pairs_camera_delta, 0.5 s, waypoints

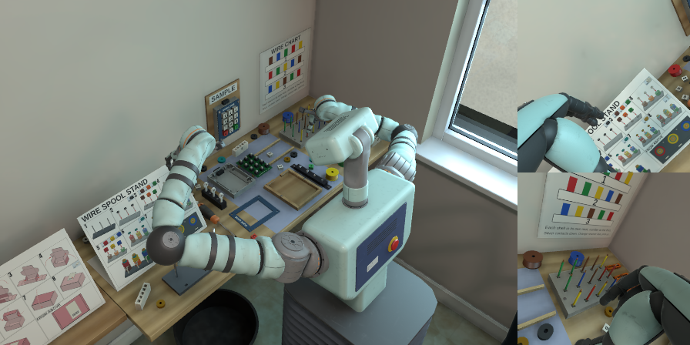R 197 -182 2070, -31 65 70, 24 -65 72, 30, tips 13 9 105, 13 68 105, 5 36 62. L -218 4 1539, 0 74 67, 72 46 -51, 81, tips 13 10 103, 18 -89 104, 3 -90 105. Base. Camera 1441, 0 -74 -67

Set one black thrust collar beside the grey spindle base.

R: position x=+15 y=+26 z=+5 rotation rx=-0.4 ry=+0.1 rz=-0.2 grip=-3 thumb thumb_x=-1 thumb_y=+2 thumb_z=+1 index index_x=-1 index_y=-1 index_z=+0 middle middle_x=+0 middle_y=+0 middle_z=+0 | L: position x=+0 y=+0 z=+0 | base forward=+0 left=+0 turn_left=+0.0
